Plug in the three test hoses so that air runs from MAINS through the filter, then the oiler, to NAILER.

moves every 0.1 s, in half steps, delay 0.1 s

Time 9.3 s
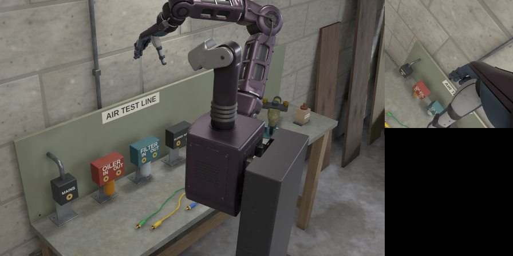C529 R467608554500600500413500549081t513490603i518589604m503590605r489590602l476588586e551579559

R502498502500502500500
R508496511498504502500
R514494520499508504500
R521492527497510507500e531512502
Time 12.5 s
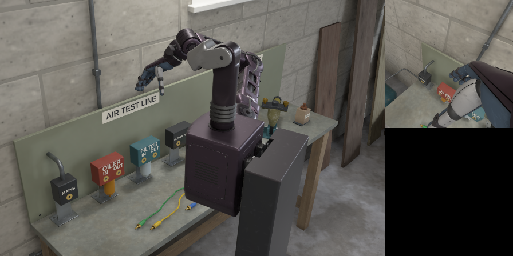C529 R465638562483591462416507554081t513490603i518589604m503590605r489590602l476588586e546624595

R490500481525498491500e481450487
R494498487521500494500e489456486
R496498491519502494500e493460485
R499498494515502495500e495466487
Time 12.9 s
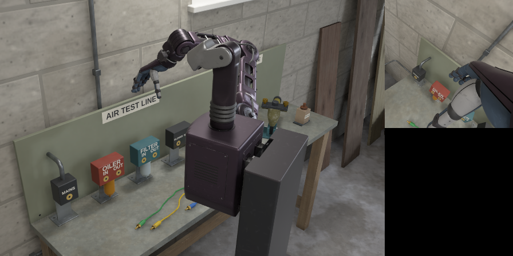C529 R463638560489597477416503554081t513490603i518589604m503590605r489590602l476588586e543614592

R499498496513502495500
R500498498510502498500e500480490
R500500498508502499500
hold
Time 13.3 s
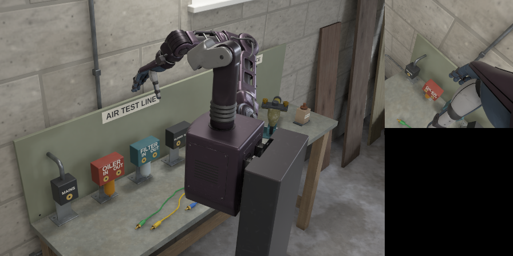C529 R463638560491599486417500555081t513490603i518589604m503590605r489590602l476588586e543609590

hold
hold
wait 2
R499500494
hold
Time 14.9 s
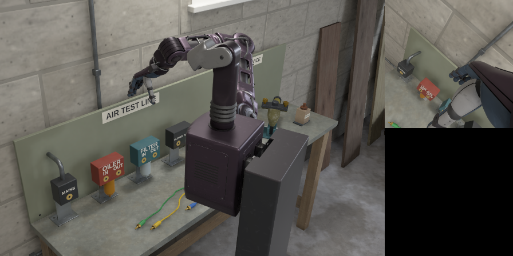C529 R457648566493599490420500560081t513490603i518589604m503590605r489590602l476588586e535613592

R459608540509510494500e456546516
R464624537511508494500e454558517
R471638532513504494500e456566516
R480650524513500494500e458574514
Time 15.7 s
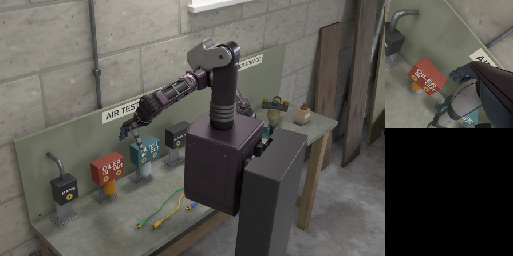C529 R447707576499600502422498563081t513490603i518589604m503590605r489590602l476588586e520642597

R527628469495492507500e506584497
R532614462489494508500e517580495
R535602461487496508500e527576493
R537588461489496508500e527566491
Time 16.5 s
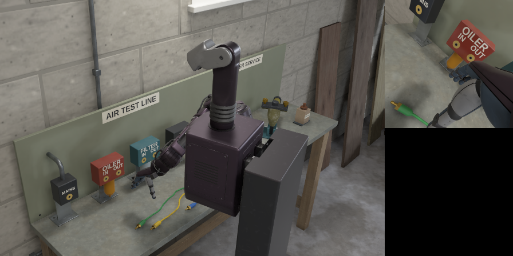C529 R460744563492599489418499557081t513490603i518589604m503590605r489590602l476588586e527668594

R515522483496498501500
R506510491
hold
hold
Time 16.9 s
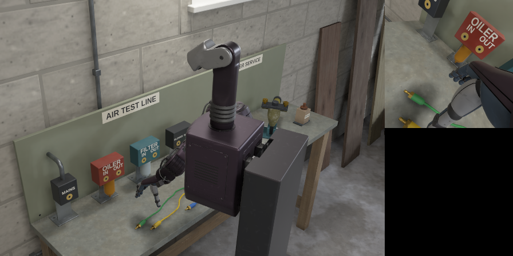C529 R463748560491599487417500556081t513490603i518589604m503590605r489590602l476588586e528670594

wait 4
R497506494t500506501i500494501m500493500r500493500l500495503
R496512491t500512501i500488501m500488500r500488500l500491504
R494516489t500513501i500487501m500488500r500488500l500491504
R494516489t500512500i500489500m500488500r500488500l501492503
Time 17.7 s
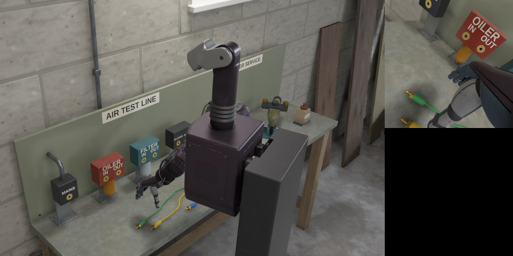C529 R462750559491599487417500556070t513498605i518580606m503581605r490581602l476581589e526672593

R494516489t500512500i500489500m500488500r500488500l501489502
R494516489500498500500t500511500i500489500m500488500r500488500
R494518489t501514499i500494500m500497500r500495500
R494518487t500503500i500496500m500496500r500496500l500496500
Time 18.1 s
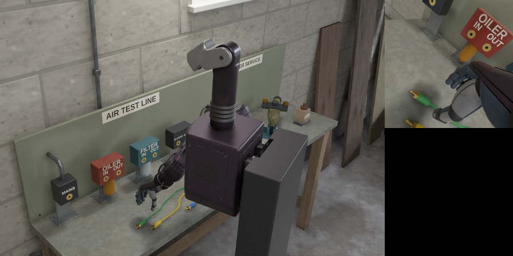C529 R461753558491599487416500555042t513512605i518566606m503567605r490567602l477569592e524675591

R494516489t500510498i500493499m500495499
R494516489t502525492i500483496m500489497
R494516489t500498500i500501500m500499500
R494516489
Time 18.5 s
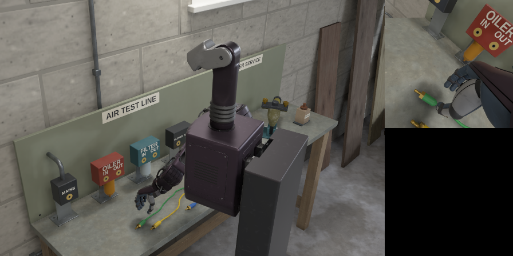C529 R459758555491599487416500555014t514531601i518554604m503559604r490564602l477566592e522678590

R496516489
R496518489
R496518491
R495518495
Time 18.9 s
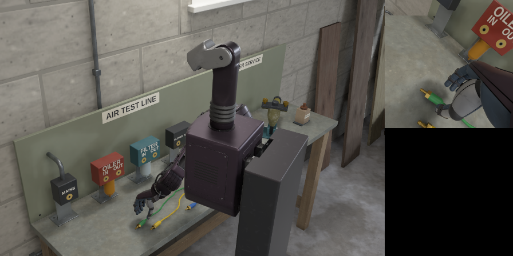C529 R458761554491599487416500555036t513515604i518564605m503564605r490564602l477566592e520681588

R497520494
R499520494
R499518496
R500520498
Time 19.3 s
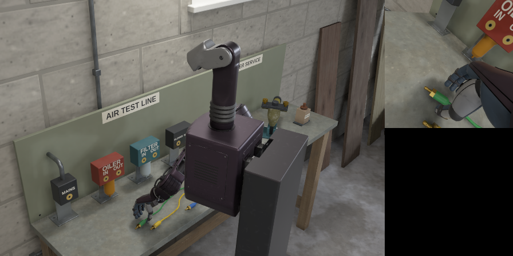C529 R458765553491599487416500555036t513515604i518564605m503564605r490564602l477566592e520683586

R500520498
R500518498e493506495
R500510498
hold
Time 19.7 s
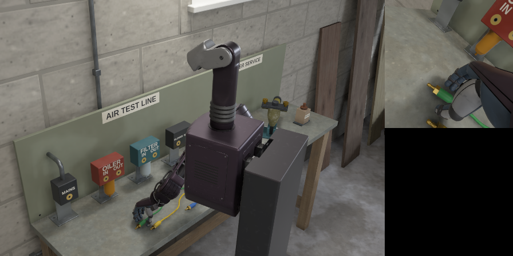C529 R458769553492599487416500555036t513515604i518564605m503564605r490564602l477566592e519685585

R500500498
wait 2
R500502498
R500506498
hold
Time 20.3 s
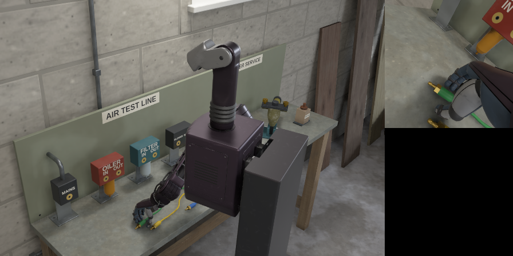C529 R458770553491599487416500555036t513515604i518564605m503563605r490564602l477566592e518685585

hold
Rt500506500i500495500m500496501r500495500l500495500
hold
Ri500495500r500495500l500495500
Rt500504500i500495500m500495500r500495500l500495500
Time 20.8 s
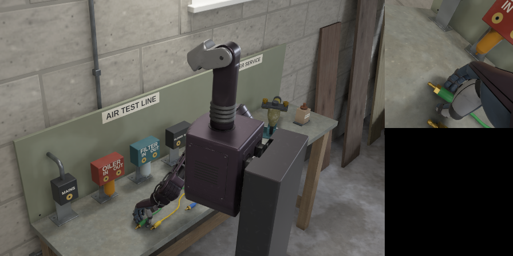C529 R458770553491599487416499555028t513520604i518560605m503562605r490560602l477562592e518685585

Rt500503500i500495500m500495500r500495500l500495500
Rt500503500i500494500m500495500r500495500l500495500
Rt500503500i500494500m500495500r500495500l500495500
Rt500503500i500494500m500495500r500495500l500495500
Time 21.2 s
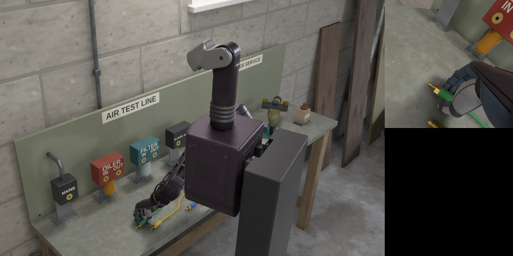C529 R458770553491599487416499555019t513524604i518553606m504557605r490554602l477556592e518685585

Rt500503500i500494499m500496500r500495500l500495500
Rt500503500i500497499m500496500r500494500l500495500
Rt500499500i500499499m500496500r500494500l500495500
Rm500496501r500494500l500495500
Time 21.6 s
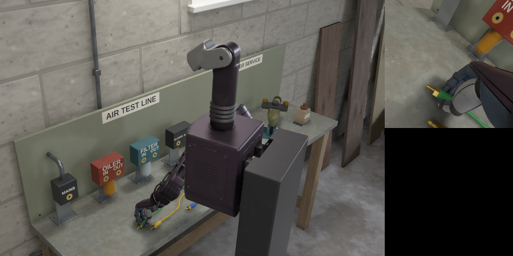C529 R458770553491599487416500555014t513524605i518550605m504553605r490548602l477550592e518685585

Rm500496501r500494500l500495500
Ri500501501m500496501r500494500l500495500
Ri500501500m500495500r500494499l500495500
Rm500495500l500495500
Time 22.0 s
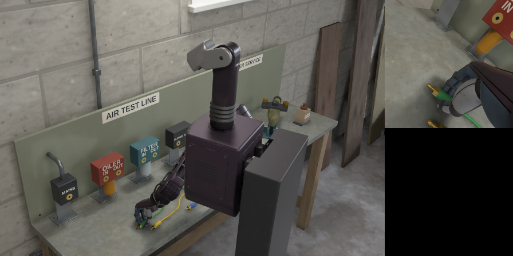C529 R457769553491599487416500555014t513522605i518551606m504548605r489542603l477544592e518685585

Rt499505499i500497499m500499499r500502499l500501500
Rt500513497i500494499m500499499l501503500
Rt501519494i499491497m500497498
Rt501520494i499491497l500502500
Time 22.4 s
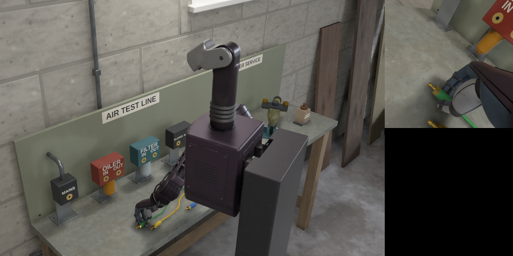C529 R458770553491599487416500555012t513524604i518549605m504547605r489542602l477544592e518685585

Rm500495498
hold
Ri500490497
hold
hold
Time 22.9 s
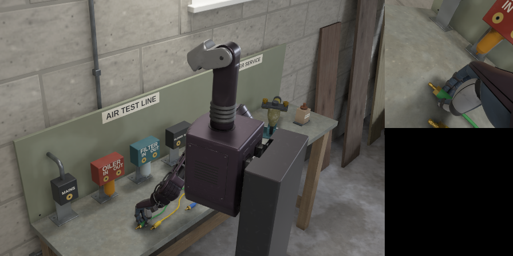C529 R458770553491599487416500555011t513525604i518550606m503548605r489543602l477545592e518685585

Rt501519494i499489496m500494498r500499500l500498500
hold
hold
R502482500
R500458500
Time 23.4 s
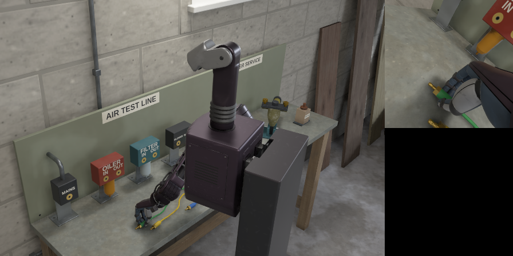C529 R458769553491599487416500555010t513526605i517550606m503548605r489543602l477543592e519685585

R494426503497508496500
R491406506490520492500t501514496i500491497m501494498r501498500e495446527
R483396509483532487500t501515495e487438527
R476398513478542482500t501517495i500490497m501493498e484442521
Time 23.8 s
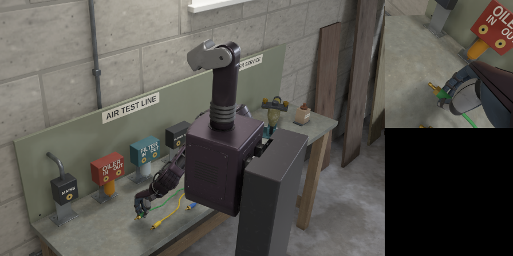C529 R456751554494598481424508565011t513525605i518550606m503548606r490542603l477543592e518675590

R476412515474546482500t501519493i499489496m501493497r500497498e484450515
R478428514473548485500t501520493i499488496l500499500
R478446514471548487500t501521493m500492497
R478460514472548489500
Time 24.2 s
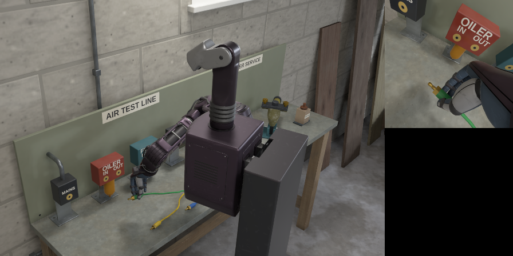C529 R452736557496594466448527581010t514525605i517549606m504547606r489542602l476543592e516666593

R480474514470548491500
R480482514471548495500
R480492514471548497500
R480498514471548499500t500516495i500490497m501493497r501498500l500499500e504500501
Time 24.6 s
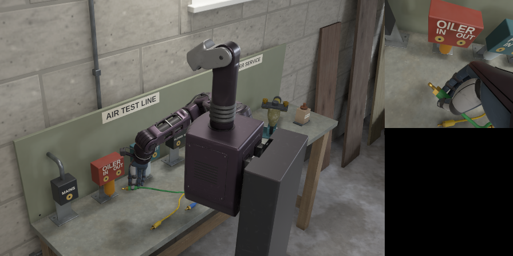C529 R447731560486585450479547586010t514526605i517549606m503547606r489542602l476542592e516666593

R482502513470548502500
R484506513470550505500r501498499
R484510511473550507500
R484514511473548509500
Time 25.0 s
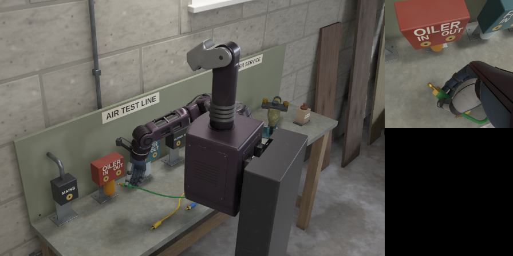C529 R443732562465573441507565576010t513525605i518549606m503547606r490542602l476541592e518668593

R483522509474548511500
R485530509474548513500
R487534508478544512500
R491532506484536511500
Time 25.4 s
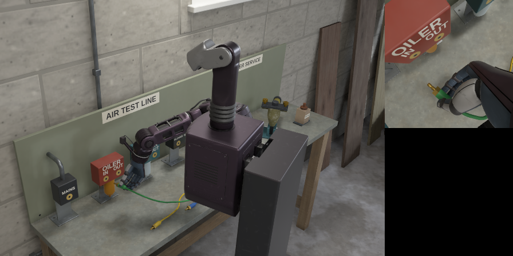C529 R439736565440558445524579556010t513525605i518549606m503547606r490542602l476541592e522673592

R494520501491520506500
R498508498496508503500
hold
hold
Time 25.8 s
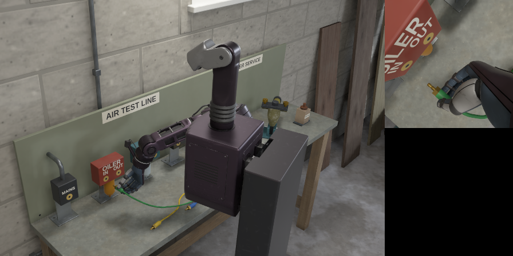C529 R437740566431552450528583548010t513525605i518549606m503547606r490542602l476541592e523676591

hold
hold
R486498511502502502500e488492502
R474496523
R470496526502504502500
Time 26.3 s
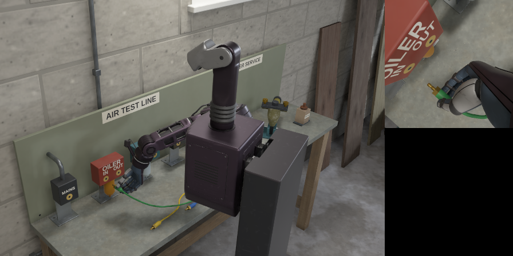C529 R435740569430552451527583548010t513525605i518549606m503547606r490542602l476541592e521675591

R476498523503504504500
R486498513
hold
hold
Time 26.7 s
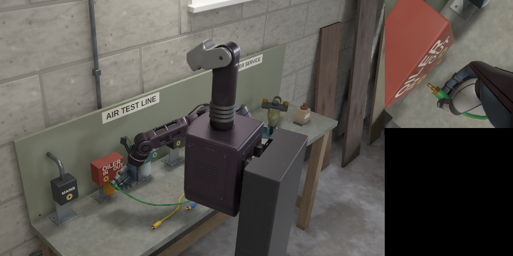C529 R431739572428551453527583549010t513525605i518549606m503547606r490542602l476541592e519675590

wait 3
R502500498
hold
hold
R501500496
hold
hold
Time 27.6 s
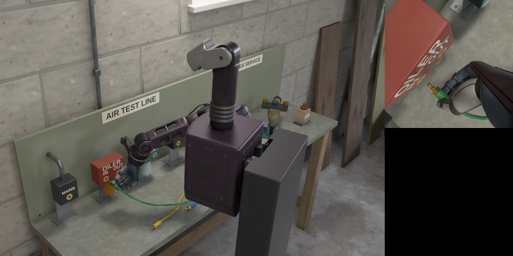C529 R432740572428551453527583549010t513525605i518549606m503547606r490542602l476541592e519675590

hold
R493494505502502500500
R486492513
R483494515
R484498513
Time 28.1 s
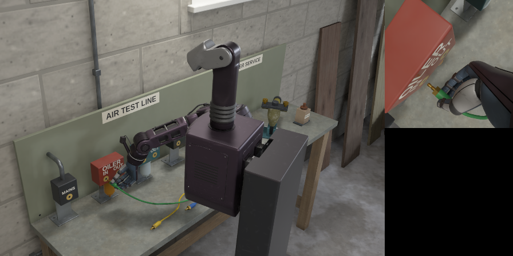C529 R430739574428552454527583549010t513525605i518549606m503547606r490542602l476541592e517675590

R489498508
hold
Rt501519494i499489496
Rt502521493m501492496
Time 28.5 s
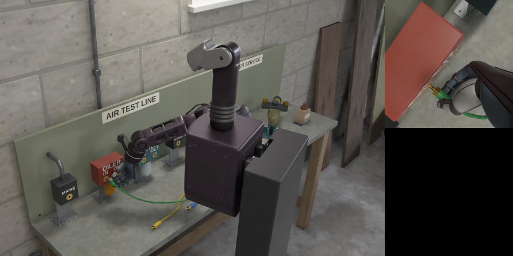C529 R428739575428552454528582549011t513525605i518549606m503547606r490542602l476541592e516675590

Rt502522492i500487495
R496498501t504534484i499480491m501488494r501496498
R491496506t507547469i498472485m501483491r501494497
R485496507t508550463i497470482m501482490
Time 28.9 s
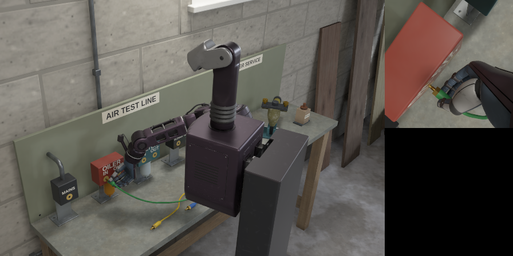C529 R428739575428552454528582549009t513526605i519548606m504547606r490542602l476541592e516675590

R483494509t509550462
R483496509t508550462i497468481m502481489r501494497l501499500
R484494511
R478494514
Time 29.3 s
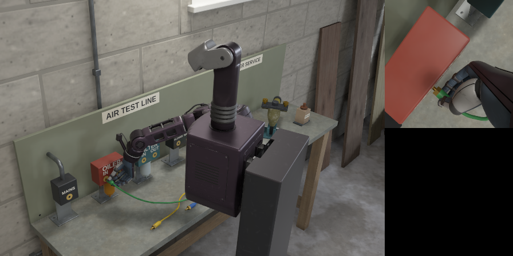C529 R427738577429552453528582549008t513527604i517549606m503547607r489541602l477540592e514675589

R475494517
R473494517
R469492520
hold
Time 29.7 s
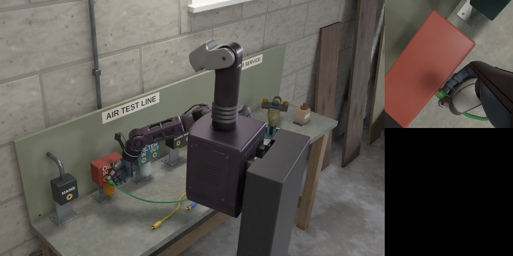C529 R426739578429552453528582549008t512527604i517549606m503547607r489543602l477540592e513675589

R474492515
hold
hold
hold
R483494509
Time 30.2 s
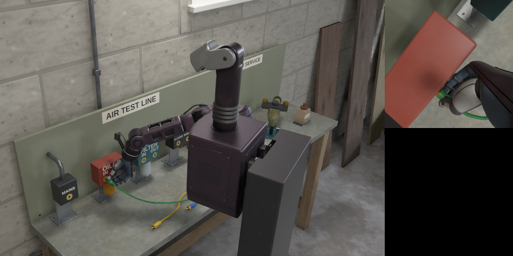C529 R426739578429553453528582549008t511527604i517549606m503547607r489543602l477540592e512675589

R491496504
R498498498
R505500493t509549464i498469483m502482490
Rt506542475i499475487m501486492r501498498l498504501
